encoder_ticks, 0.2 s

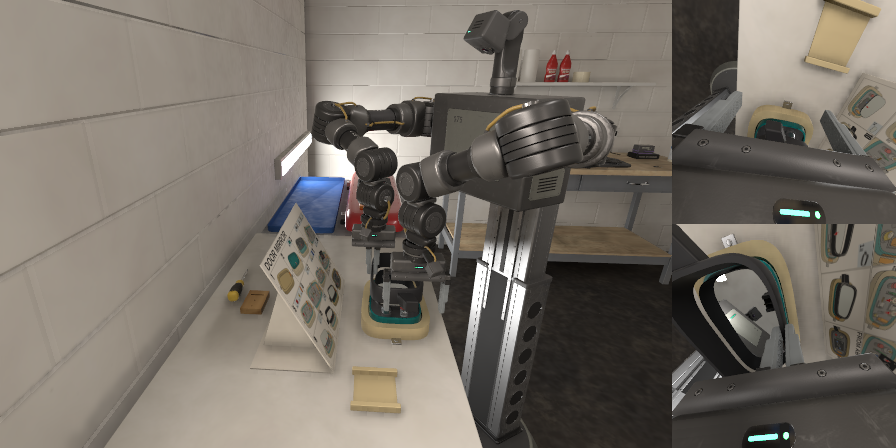R joints 93 0 -109 103 -71 -2 -46, 430 -11 136, 0 0 -100, 85 -53 0, 6. L joints 100 27 -119 117 -64 -3 57, 451 200 147, 1 0 -100, 87 -49 1, 110. Torso joints 886. Base. Camera 941 802 625, -41 -84 -35, -90 44 0
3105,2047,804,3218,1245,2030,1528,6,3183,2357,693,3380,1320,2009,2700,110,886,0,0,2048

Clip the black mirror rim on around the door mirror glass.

3099,2045,800,3213,1249,2026,1521,0,3183,2357,693,3380,1320,2009,2700,110,887,0,0,2048
